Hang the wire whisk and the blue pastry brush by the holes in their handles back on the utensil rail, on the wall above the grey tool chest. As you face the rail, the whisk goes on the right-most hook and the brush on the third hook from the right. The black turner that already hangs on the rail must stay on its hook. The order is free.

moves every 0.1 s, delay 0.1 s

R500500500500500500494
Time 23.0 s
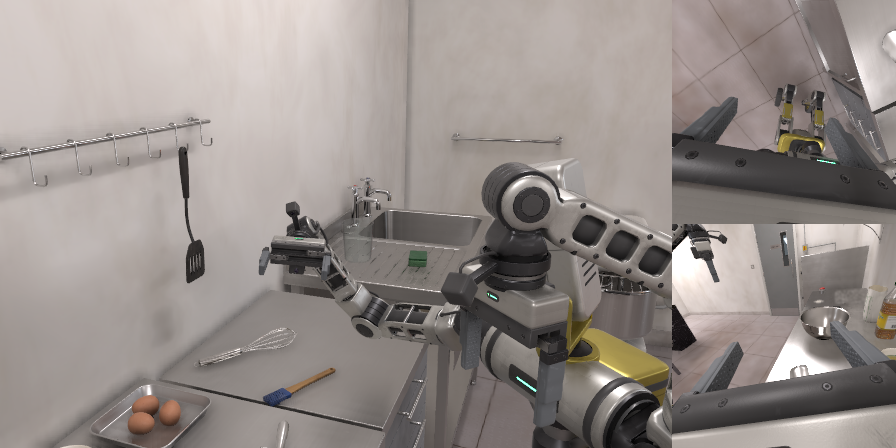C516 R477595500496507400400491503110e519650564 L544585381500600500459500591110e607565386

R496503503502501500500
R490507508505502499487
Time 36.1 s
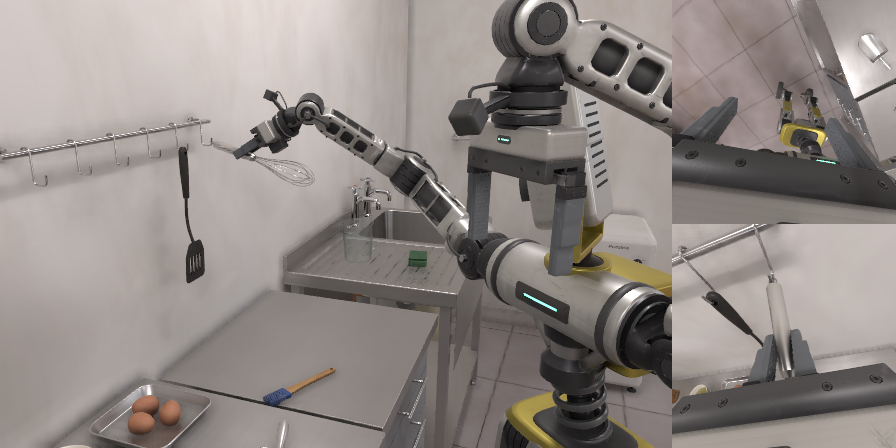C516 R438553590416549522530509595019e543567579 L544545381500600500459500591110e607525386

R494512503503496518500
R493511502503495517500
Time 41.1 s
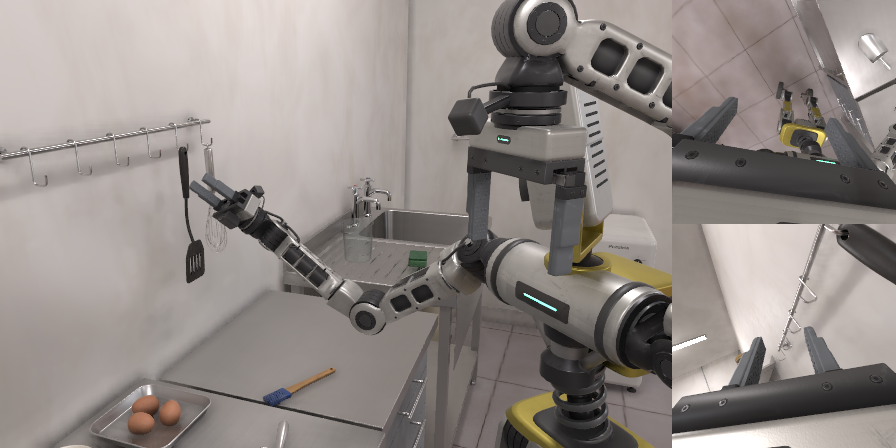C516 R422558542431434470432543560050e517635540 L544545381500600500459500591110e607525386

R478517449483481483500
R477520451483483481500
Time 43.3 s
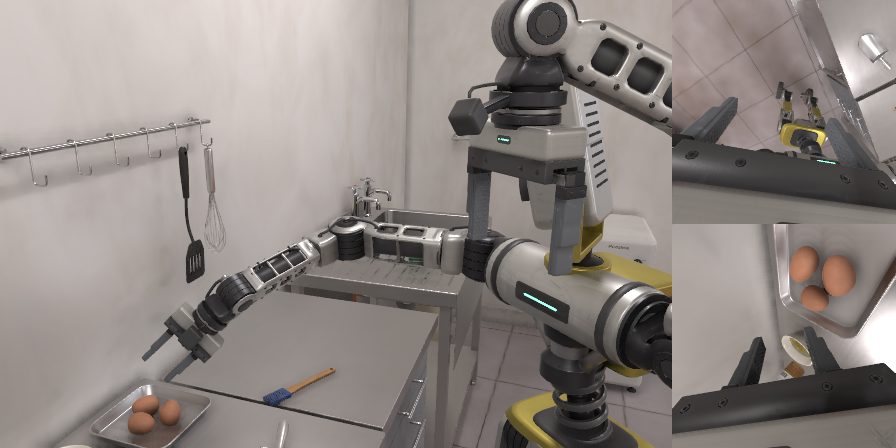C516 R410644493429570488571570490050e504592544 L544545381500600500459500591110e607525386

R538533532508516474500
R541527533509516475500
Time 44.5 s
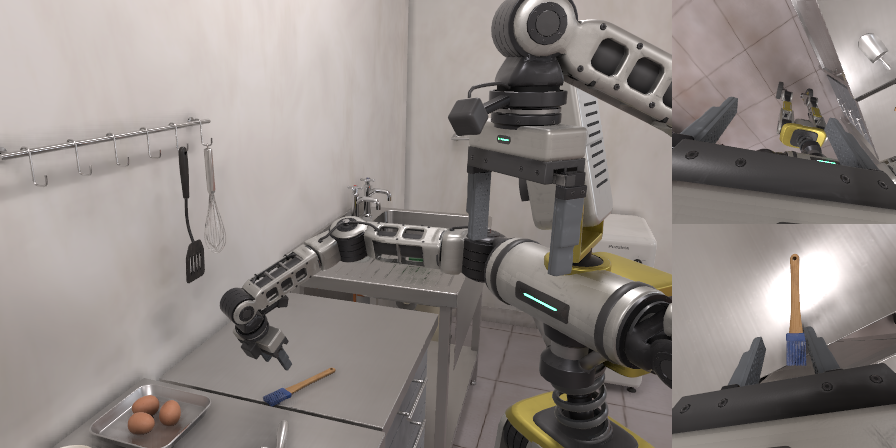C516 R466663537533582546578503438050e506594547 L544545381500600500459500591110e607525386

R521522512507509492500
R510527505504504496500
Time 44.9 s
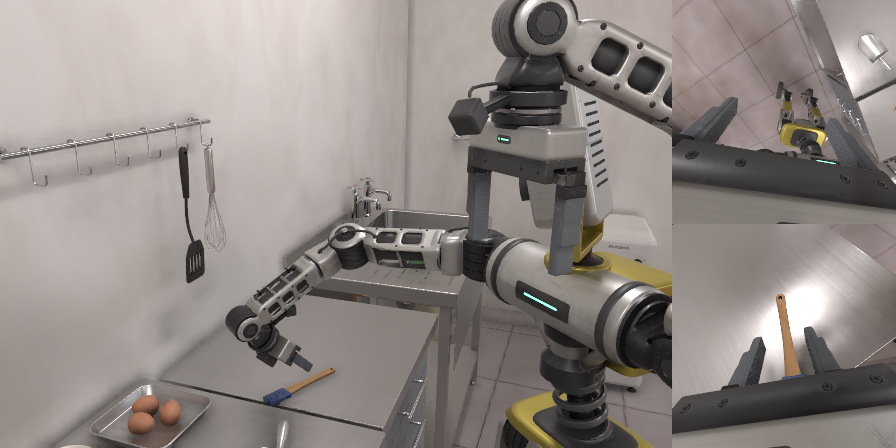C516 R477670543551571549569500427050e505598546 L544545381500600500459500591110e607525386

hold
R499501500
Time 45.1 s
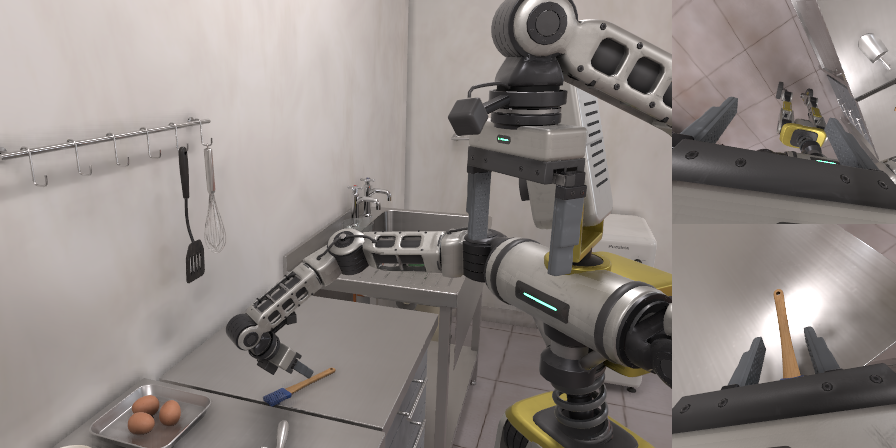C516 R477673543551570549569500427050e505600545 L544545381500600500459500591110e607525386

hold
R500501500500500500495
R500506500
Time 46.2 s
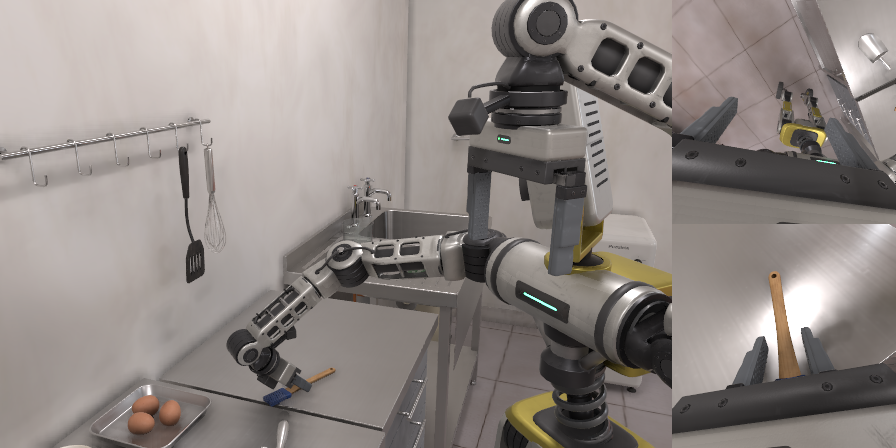C516 R476683543551571548569500427043e504606541 L544545381500600500459500591110e607525386

R500500500500500500460
R500500500500500500460
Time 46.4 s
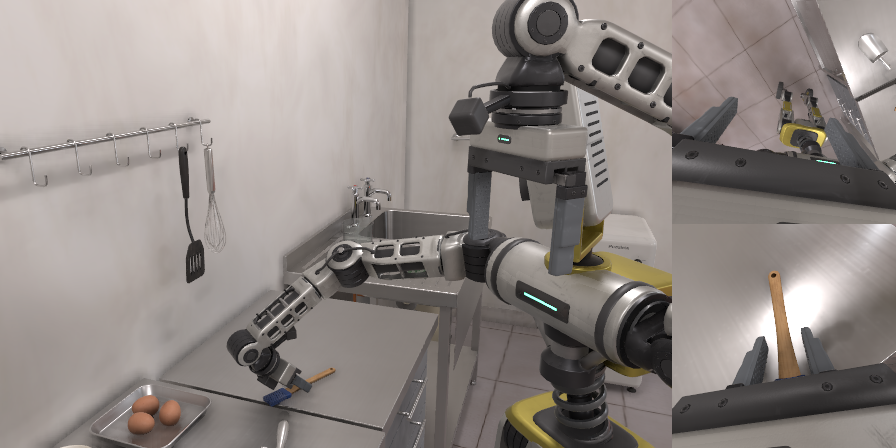C516 R476683543551571548569500427043e504606541 L544545381500600500459500591110e607525386

R500500500500500500460
hold
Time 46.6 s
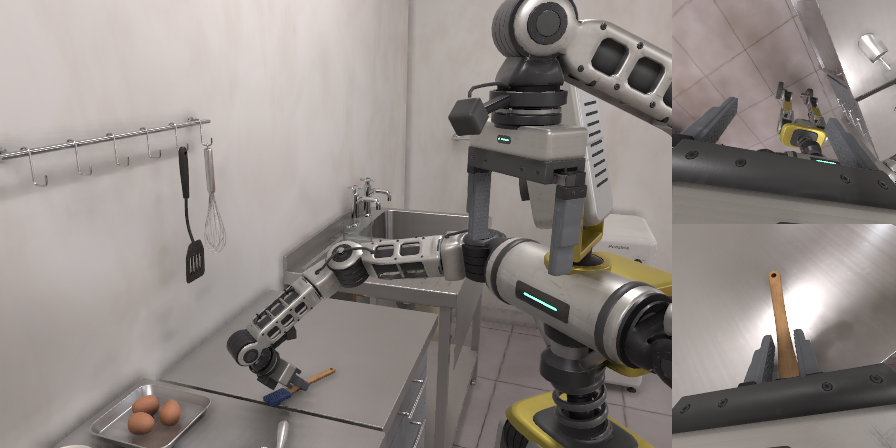C516 R476683543551571548569500427020e504606541 L544545381500600500459500591110e607525386

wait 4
R500490500
R499478500
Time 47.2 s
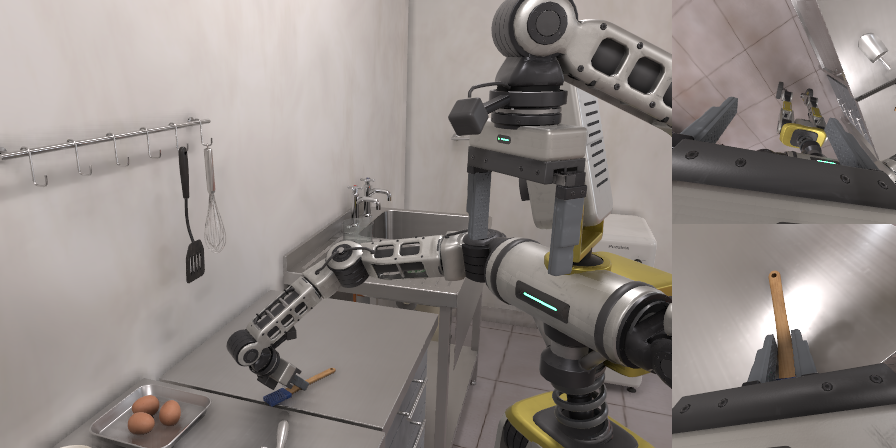C516 R476683543551571548569500427020e504606541 L544545381500600500459500591110e607525386

R494467500499496502500
R490460500498492503500e504472514
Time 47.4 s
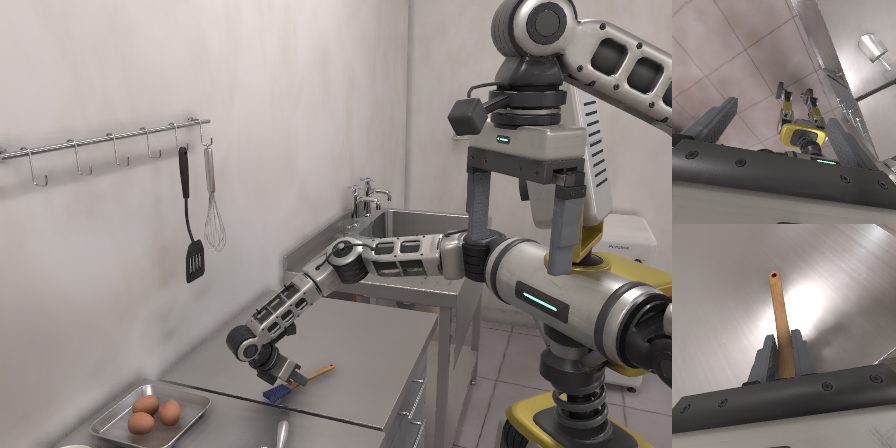C516 R476679543551571548569500427020e505604543 L544545381500600500459500591110e607525386

R485459500497487505500
R481461500497484507500
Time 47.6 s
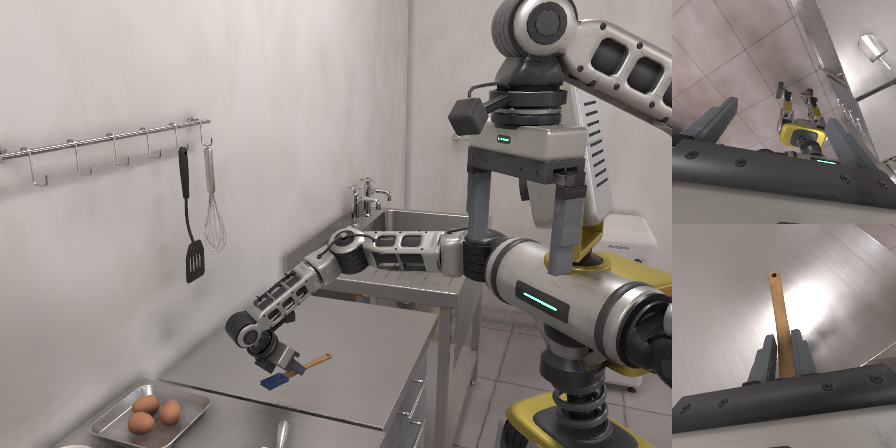C516 R474670543546573550573501432020e505598546 L544545381500600500459500591110e607525386

R480461500498483507500
R480460500498482507500
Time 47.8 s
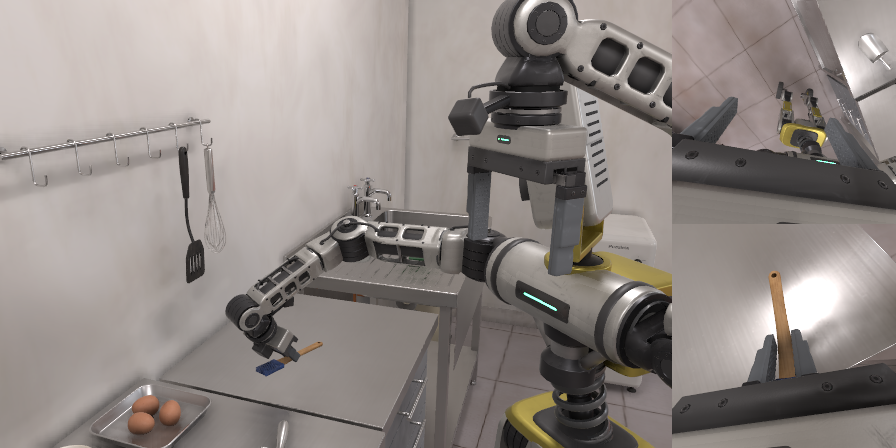C516 R470662543536577553580503441020e507593549 L544545381500600500459500591110e607525386

R480460500498482507500
R480460499499482506500
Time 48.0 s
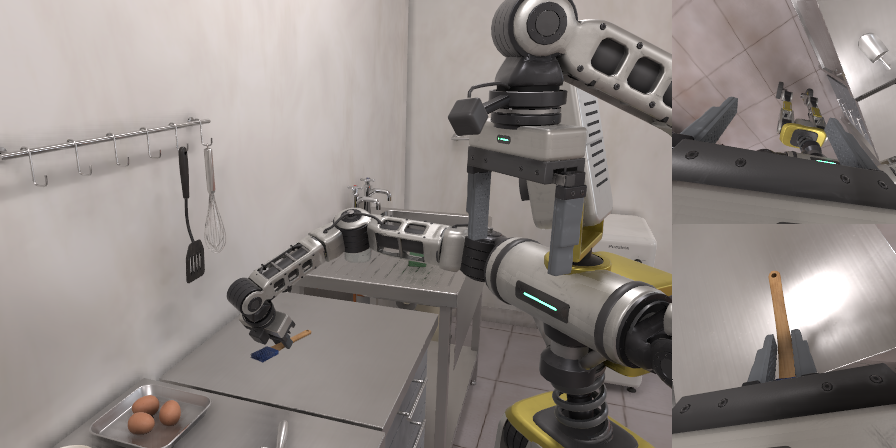C516 R466653543525579556587507452020e508589552 L544545381500600500459500591110e607525386

R481458499499482506500
R481457498500481505500e508482507
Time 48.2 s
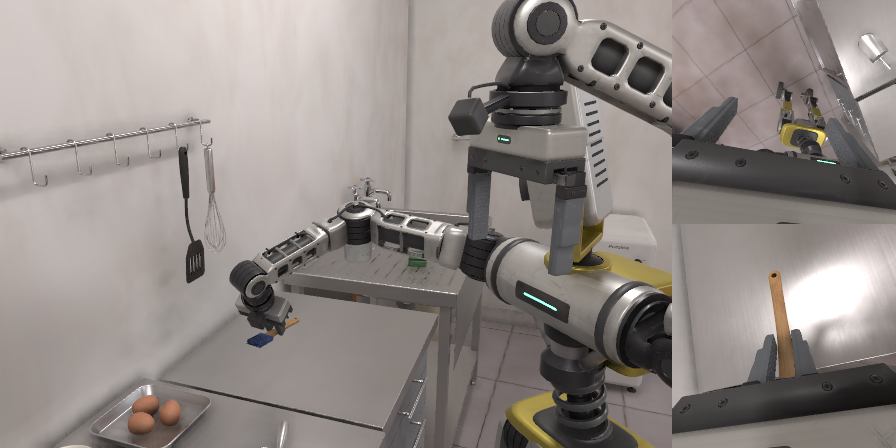C516 R461645543514581558593510464020e510585554 L544545381500600500459500591110e607525386

R482457499500481505500e508481506
R483457498501481505500
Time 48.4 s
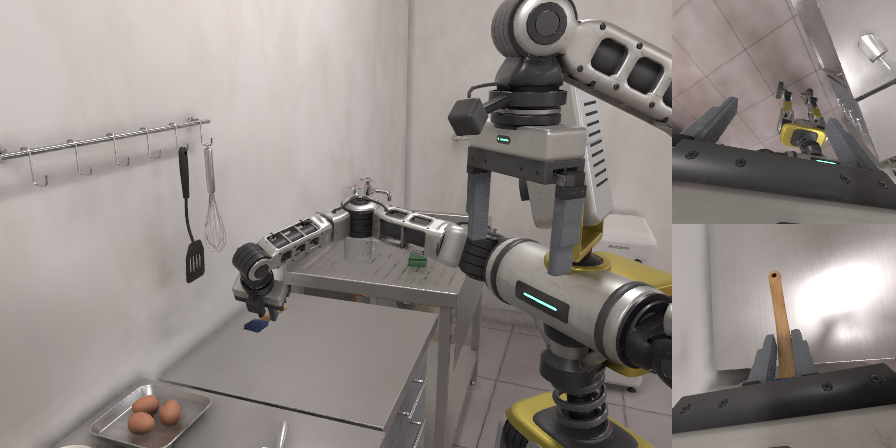C516 R457636542502581558596514477020e512582556 L544545381500600500459500591110e607525386

R484456498501482504500
R484455497502482504500
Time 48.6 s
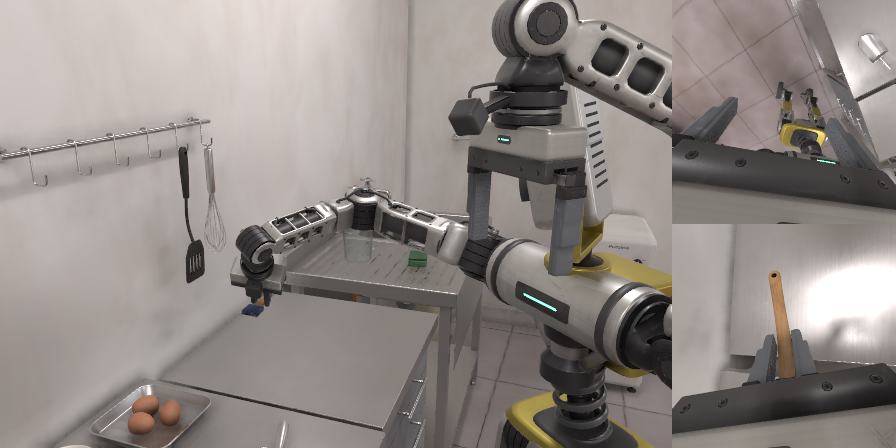C516 R454626542491581558598518491020e513578557 L544545381500600500459500591110e607525386

R484455497503481503500
R485454497503481503500
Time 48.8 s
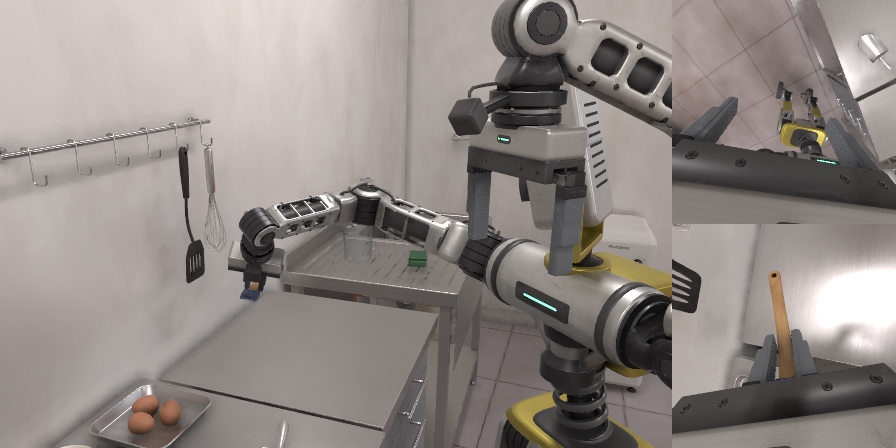C516 R450617541481580557598520504020e515575558 L544545381500600500459500591110e607525386

R486454497503481502500
R487454497504481502500e506484500
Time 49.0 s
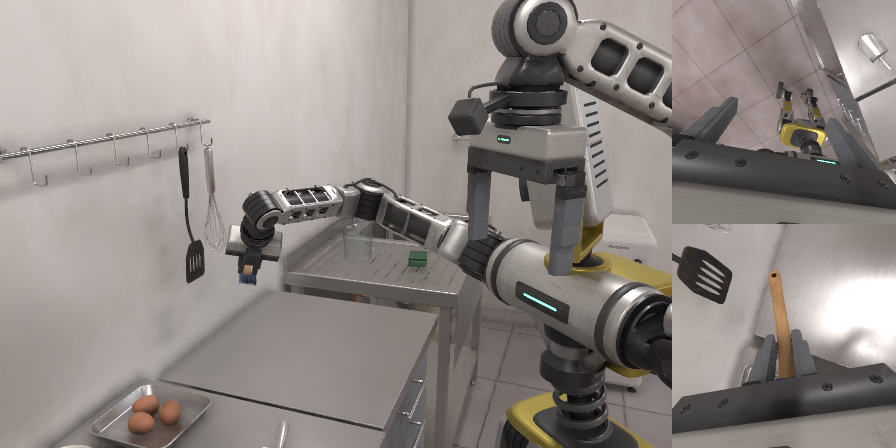C516 R447607540471578555596522518020e516573558 L544545381500600500459500591110e607525386

R487454496505481501500
R487454496505481501500
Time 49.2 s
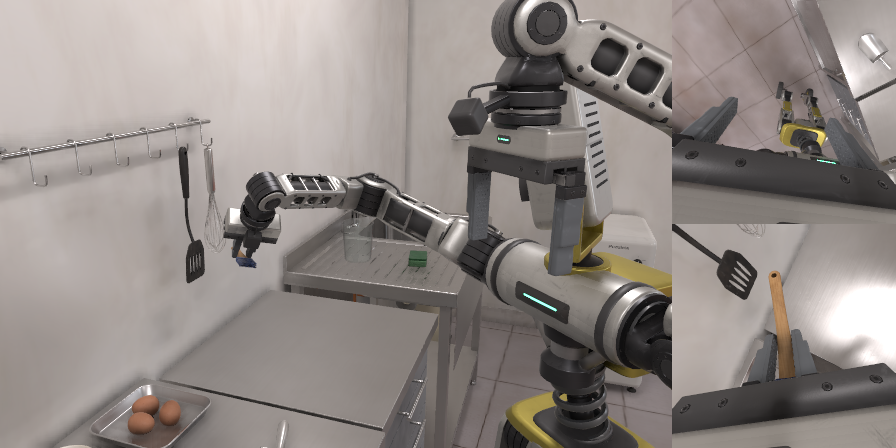C516 R444597540463577553592523532020e517570558 L544545381500600500459500591110e607525386

R488455496505481501500
R488455497506482500500
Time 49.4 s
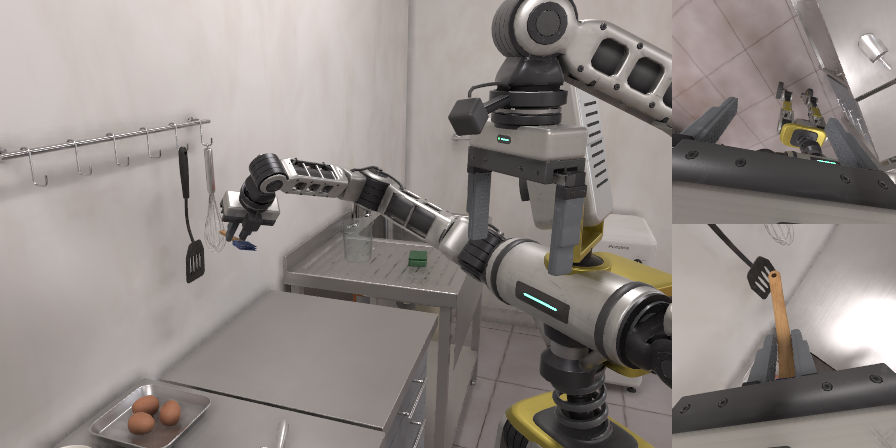C516 R441587539455574549586522545020e518567558 L544545381500600500459500591110e607525386

R488455496507482500500
R489455495507482500500e504483491
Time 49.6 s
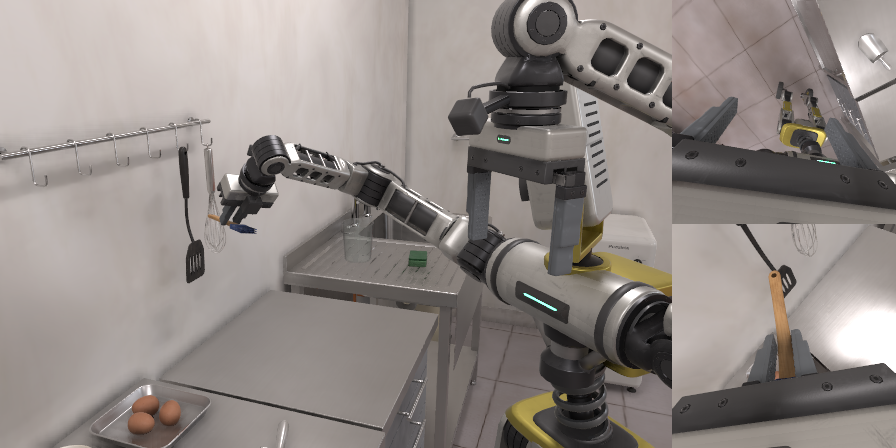C516 R439578538449572546579520557020e518564557 L544545381500600500459500591110e607525386

R490456496507482500500e504482490
R490458497507483499500e502483488
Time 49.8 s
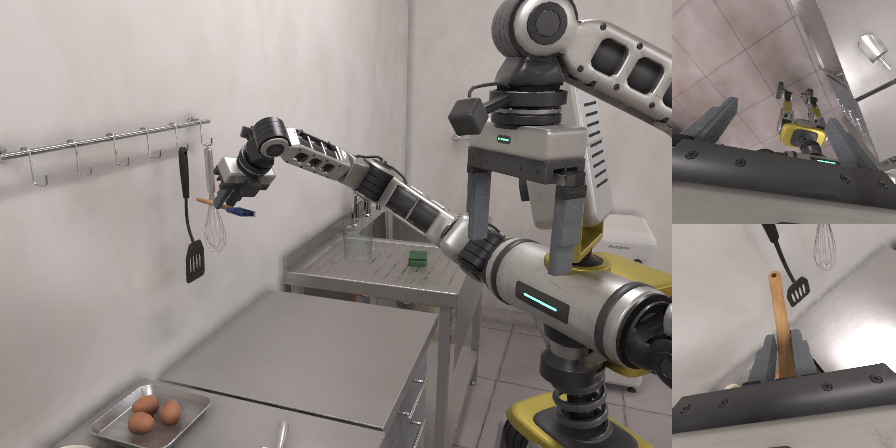C516 R437568537443570542571517568020e519560555 L544545381500600500459500591110e607525386

R491464497506485499500
R492470497505487499500
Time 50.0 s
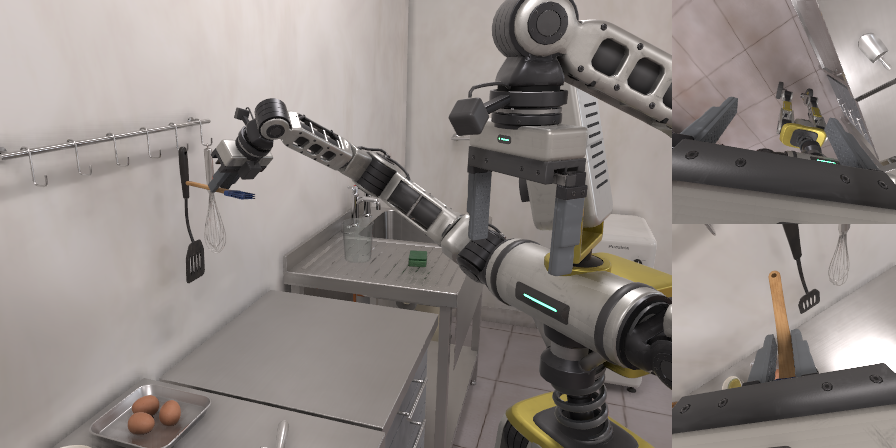C516 R435559536438569538562512578020e520557552 L544545381500600500459500591110e607525386

R494475498505489500500
R494476497505490500500
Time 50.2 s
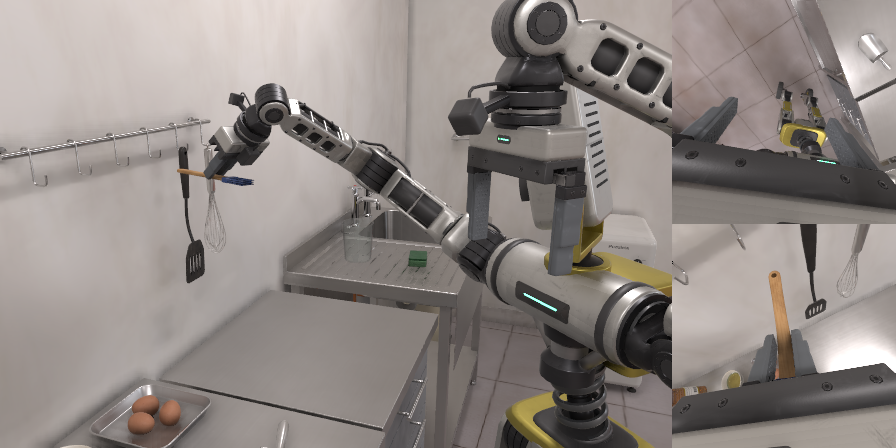C516 R433552536435568535554509584020e519554550 L544545381500600500459500591110e607525386

R494476497505491499500
R494477498504491499500
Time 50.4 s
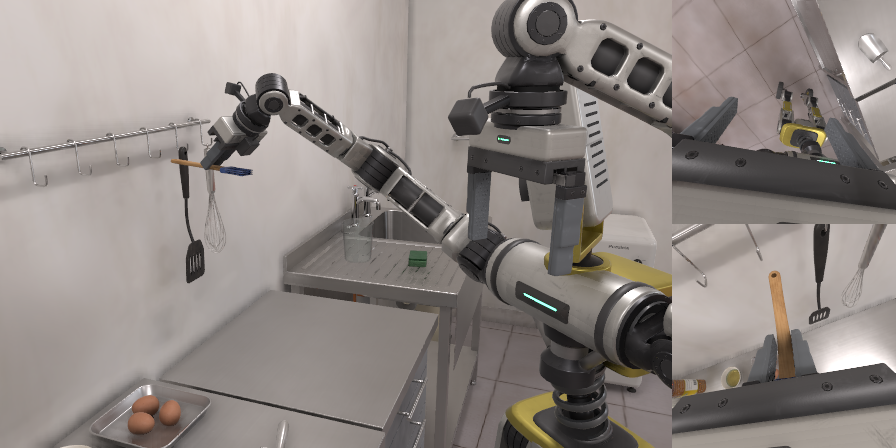C516 R432547535433567532547506588020e520552547 L544545381500600500459500591110e607525386

R495480498504492500500
R496484499503494500500
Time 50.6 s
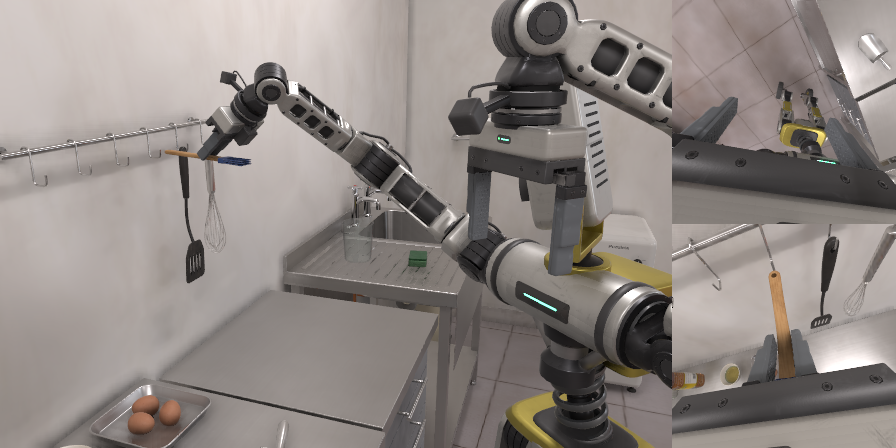C516 R430542535431566529541503591020e519550544 L544545381500600500459500591110e607525386

R498491499502496500500
hold
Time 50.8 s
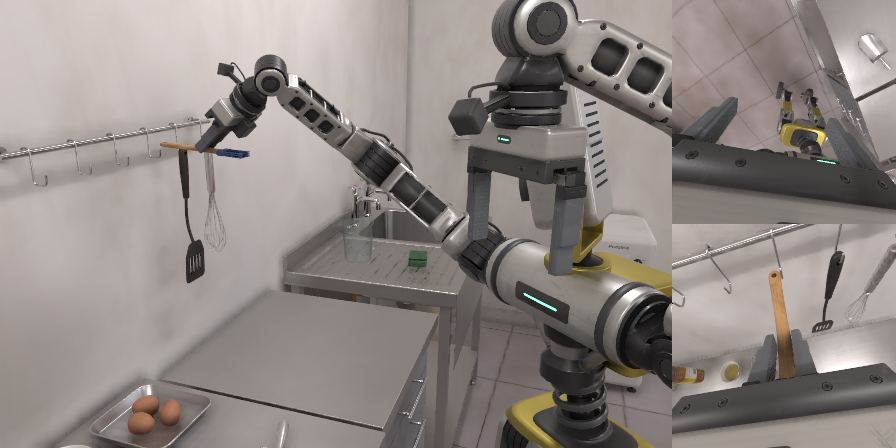C516 R430539534430566528537500593020e519549541 L544545381500600500459500591110e607525386

R500500500500500500500
R500500501
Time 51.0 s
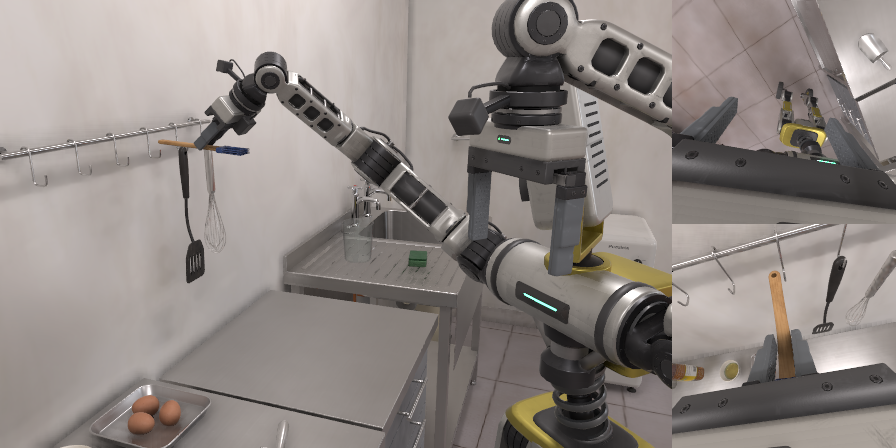C516 R429538534429565527535500594020e519548541 L544545381500600500459500591110e607525386

hold
R499501501
R496503507
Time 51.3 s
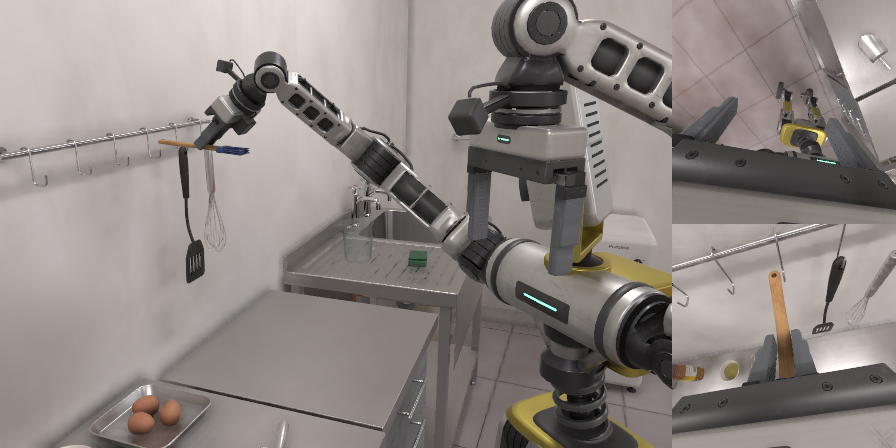C516 R429538534430566527536500593020e519548540 L544545381500600500459500591110e607525386

R492506513500499500500
R492507513
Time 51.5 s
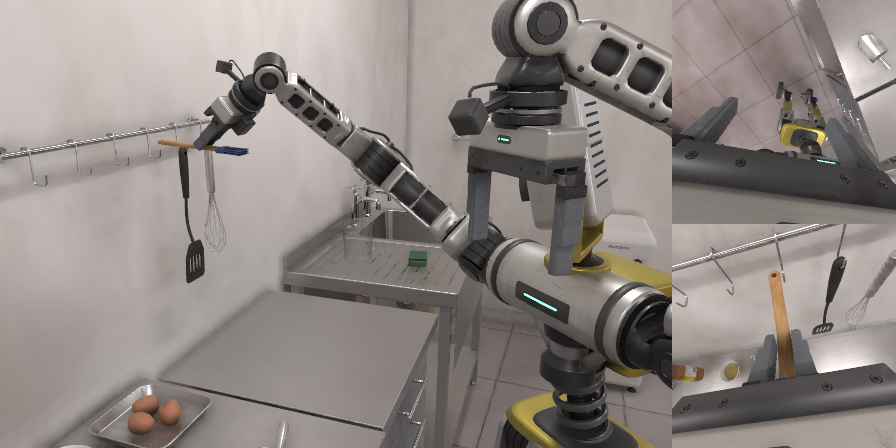C516 R429538535430566527536500593020e519549541 L544545381500600500459500591110e607525386

R493507510
R496506506
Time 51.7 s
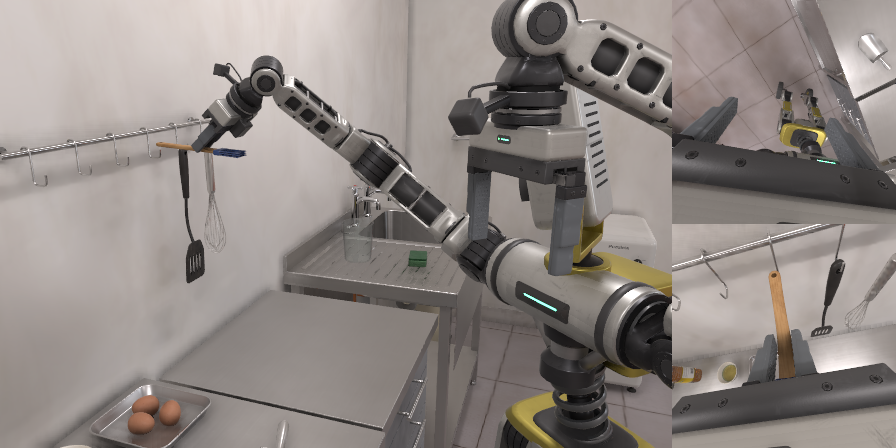C516 R427540538429566526535500594020e518550541 L544545381500600500459500591110e607525386

R499506502
R500506500
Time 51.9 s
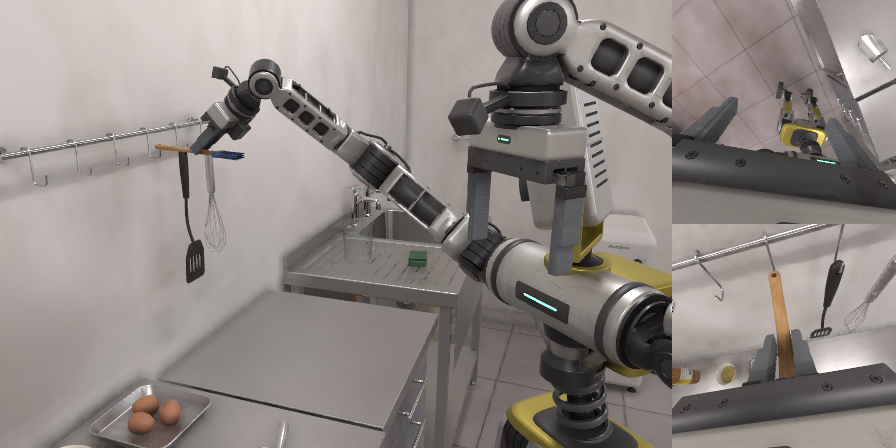C516 R426541540429566526535500594020e518551542 L544545381500600500459500591110e607525386

R500506500
R499507500500500502500
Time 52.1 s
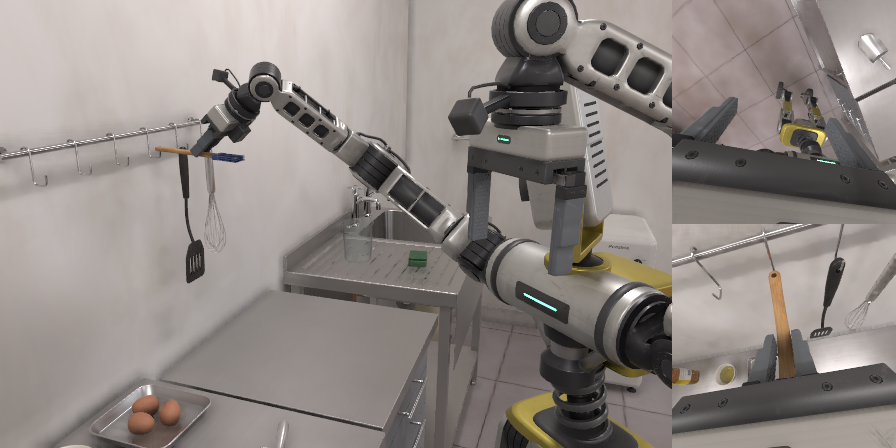C516 R426543540429566527535500594020e518551543 L544545381500600500459500591110e607525386

R499508500501500504500e505506516
R499511501503500507500
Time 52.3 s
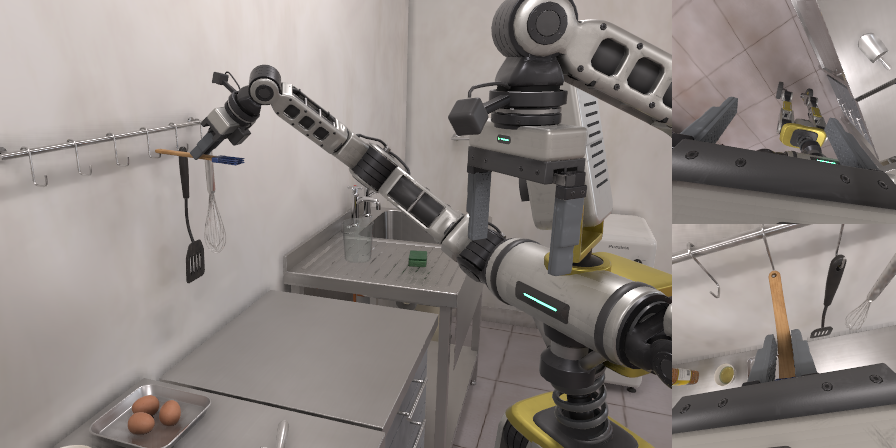C516 R425544540429565527535500594020e518553545 L544545381500600500459500591110e607525386

R499514501505500511500
R498518502506500514500
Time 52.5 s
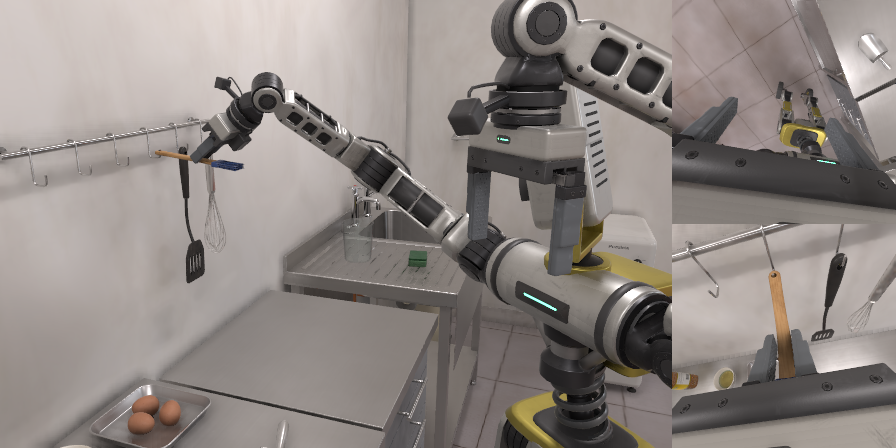C516 R425546540426561528535500594020e520554550 L544545381500600500459500591110e607525386

R496519502507499516500
R495518502507499517500
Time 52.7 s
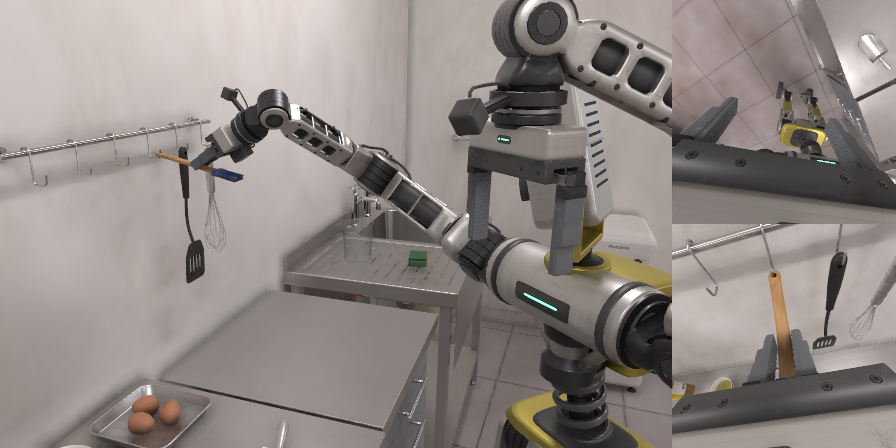C516 R425550540420551531535499594020e521559557 L544545381500600500459500591110e607525386

R494516501507500518500
R493516502507500518500
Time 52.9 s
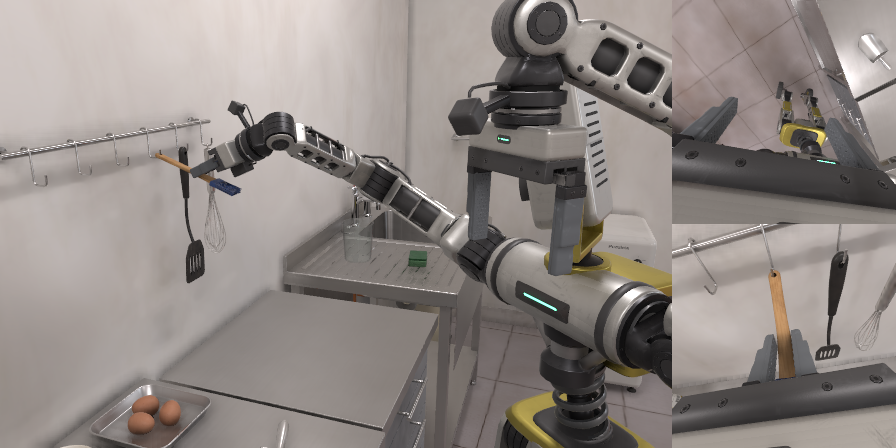C516 R424554541414539532535499594020e523565562 L544545381500600500459500591110e607525386

R492515503507500518500
R491515504507500518500
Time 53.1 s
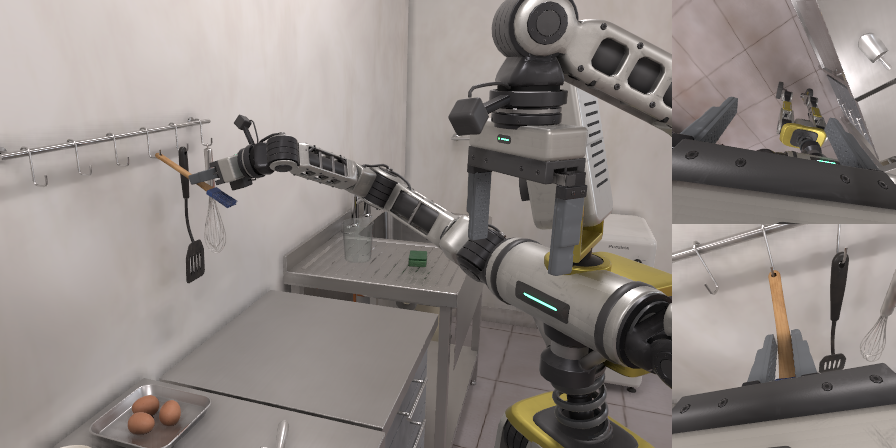C516 R422557541409525534535499594020e524569566 L544545381500600500459500591110e607525386

R490514504508500518500
R489513504508500518500
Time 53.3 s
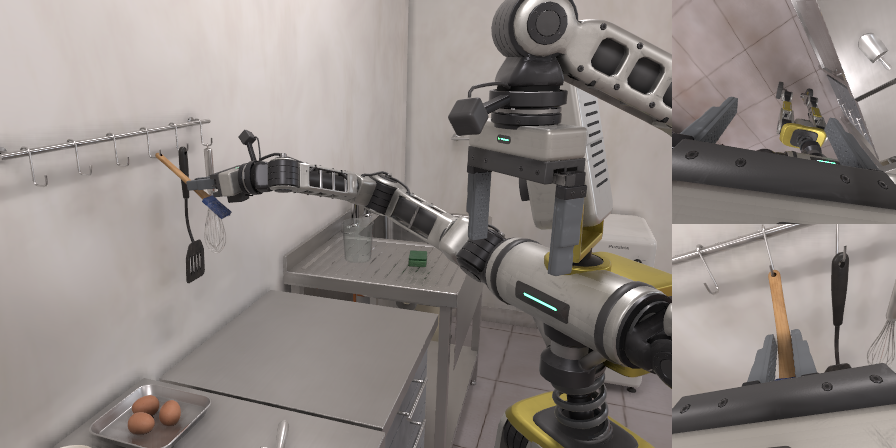C516 R420560542407511535535500594020e524574568 L544545381500600500459500591110e607525386

R489511505507500518500
R488510505507500518500
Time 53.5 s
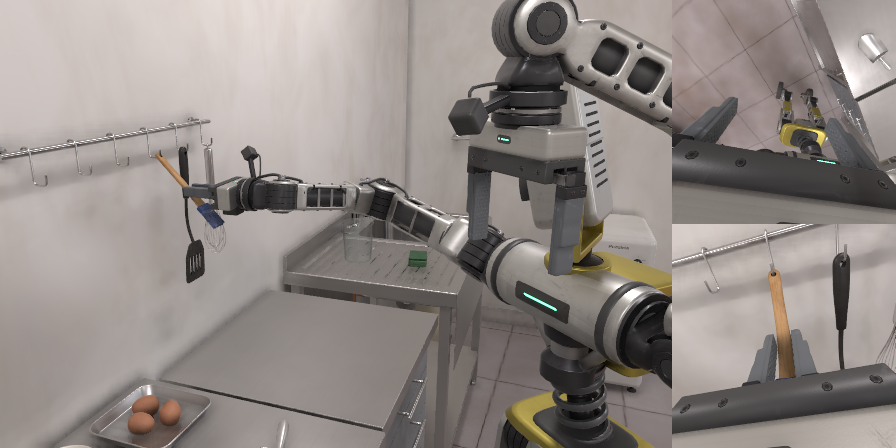C516 R418563542406497535535499594020e524577569 L544545381500600500459500591110e607525386

R488510506507500517500
R487509506507500518500
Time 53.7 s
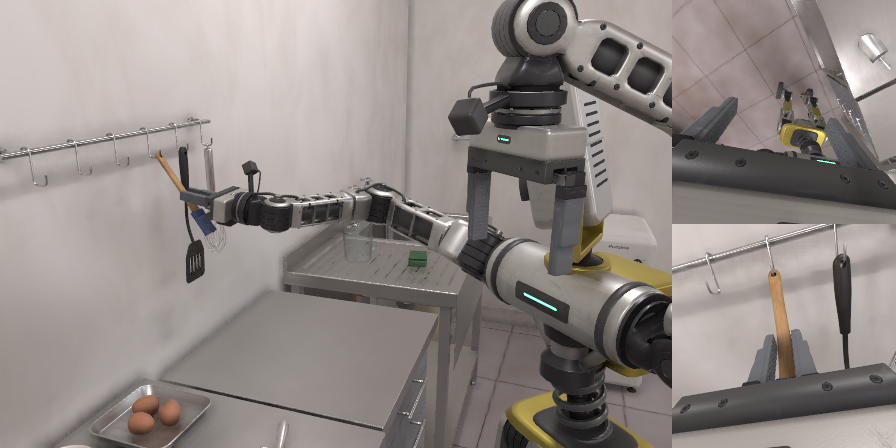C516 R415565544408482534535499594020e523580569 L544545381500600500459500591110e607525386

R486508506507500517500
R485508506507501517500
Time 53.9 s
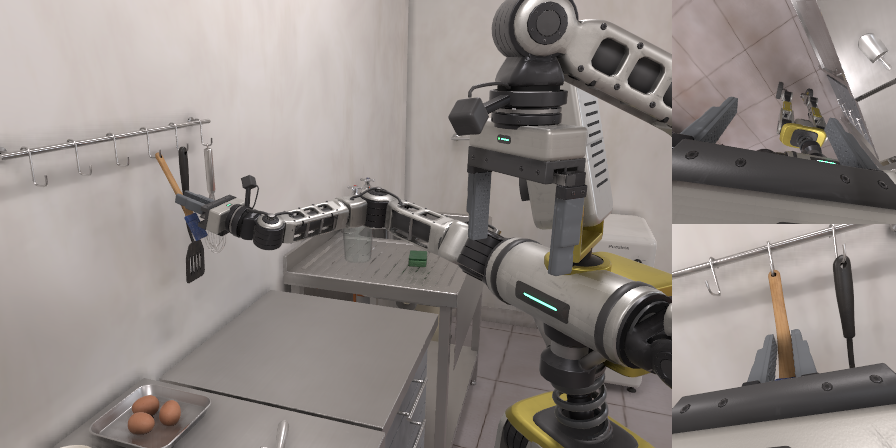C516 R413567545411468533535499594020e521581567 L544545381500600500459500591110e607525386

R485506507507501518500
R484505507507500517500
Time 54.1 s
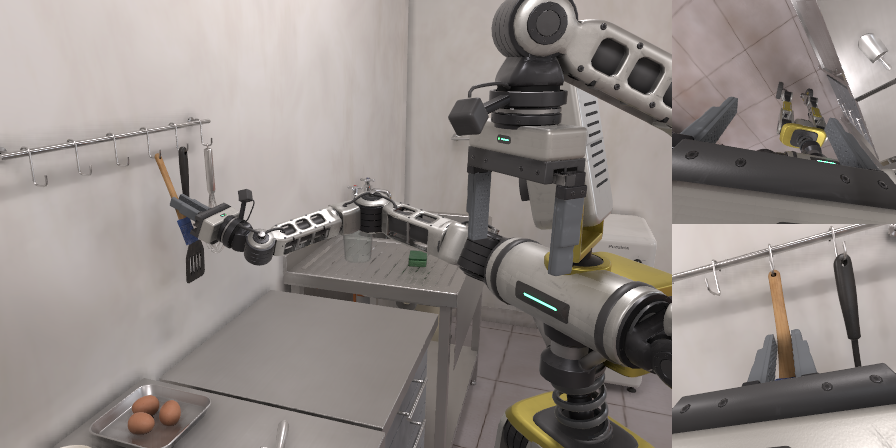C516 R409569546416456531536499593020e518583564 L544545381500600500459500591110e607525386

R485504506506500515500
R488502505504500511500
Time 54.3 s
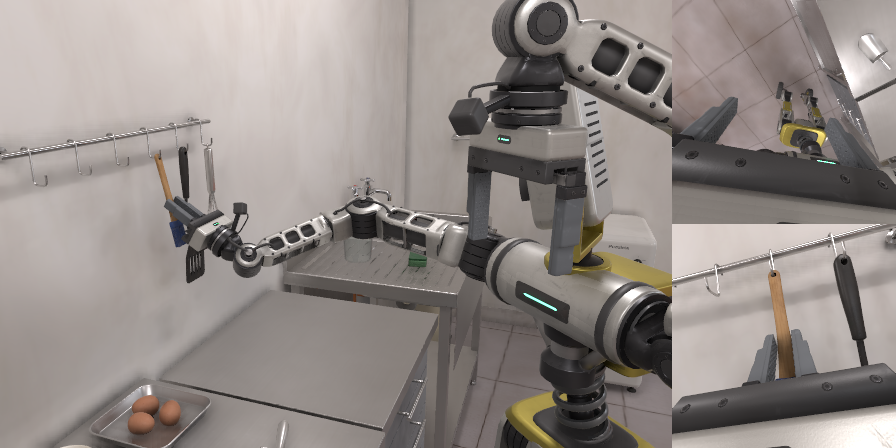C516 R406570547423443529536499593020e513585559 L544545381500600500459500591110e607525386

R492502503503500507500
R496501502
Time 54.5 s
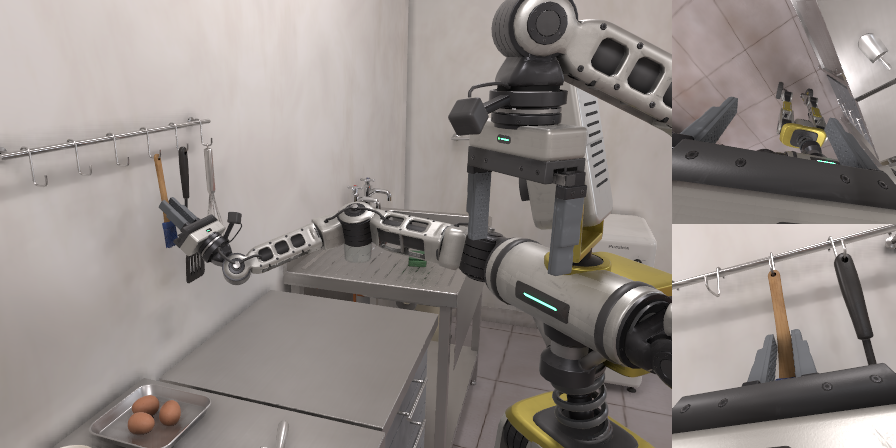C516 R403571548428435527536499593020e509587553 L544545381500600500459500591110e607525386

hold
hold
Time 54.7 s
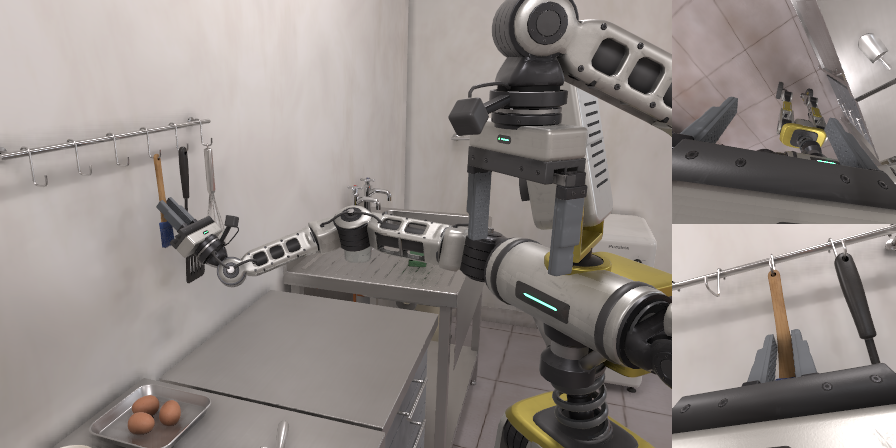C516 R402571549431433526536499593020e508588551 L544545381500600500459500591110e607525386

hold
R499501500500500500514
R500502499500500500523
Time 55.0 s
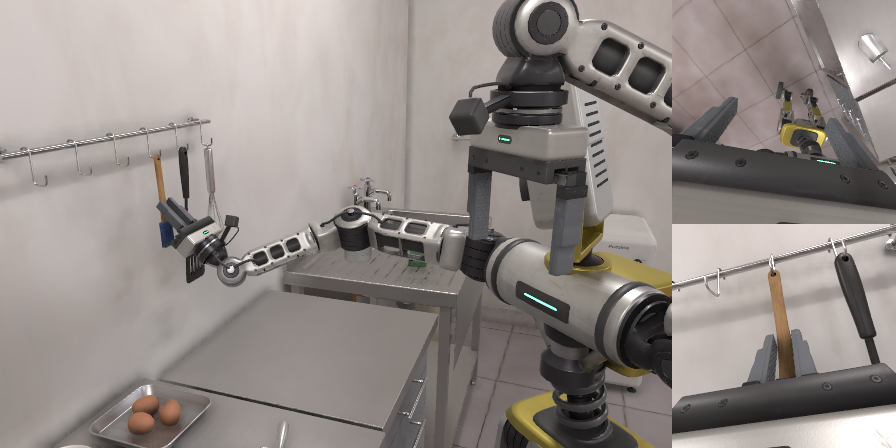C516 R402571549430433526536499593020e508588551 L544545381500600500459500591110e607525386

R506507497
R515510495500500500505
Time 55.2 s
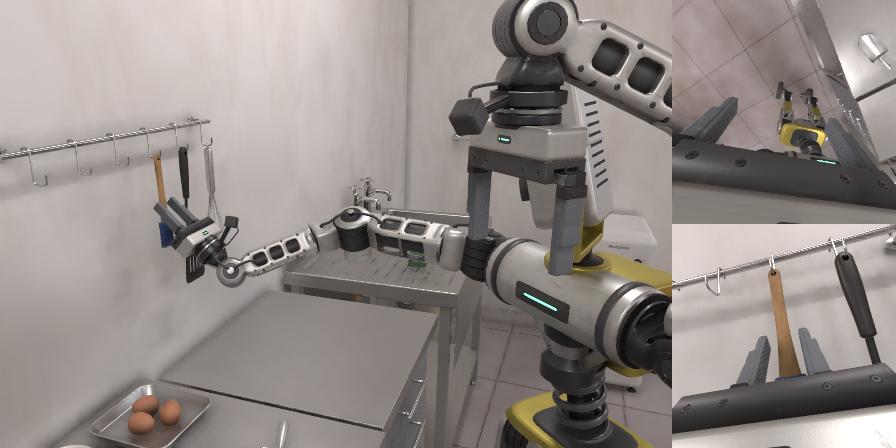C516 R402571548430433526536499593043e508589551 L544545381500600500459500591110e607525386

R527510490
R536508486
